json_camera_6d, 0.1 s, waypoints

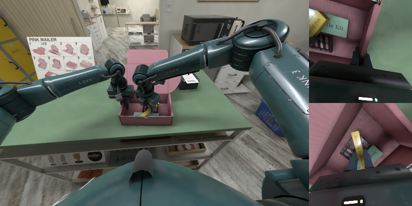R -19 29 531, 11 61 79, 77 45 -45, 18. L -152 17 543, 0 71 70, -100 -1 1, 9. Base. Head -5 44. Camera 1287, 0 -72 -70
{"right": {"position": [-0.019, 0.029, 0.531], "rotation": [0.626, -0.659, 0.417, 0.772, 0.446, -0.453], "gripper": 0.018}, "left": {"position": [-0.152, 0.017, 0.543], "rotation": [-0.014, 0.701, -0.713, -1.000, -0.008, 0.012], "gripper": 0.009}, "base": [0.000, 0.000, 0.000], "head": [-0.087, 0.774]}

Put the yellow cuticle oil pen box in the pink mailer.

{"right": {"position": [-0.019, 0.030, 0.532], "rotation": [0.619, -0.661, 0.424, 0.778, 0.442, -0.446], "gripper": 0.028}, "left": {"position": [-0.152, 0.016, 0.543], "rotation": [-0.014, 0.701, -0.713, -1.000, -0.009, 0.011], "gripper": 0.000}, "base": [-0.001, 0.000, 0.000], "head": [-0.084, 0.774]}
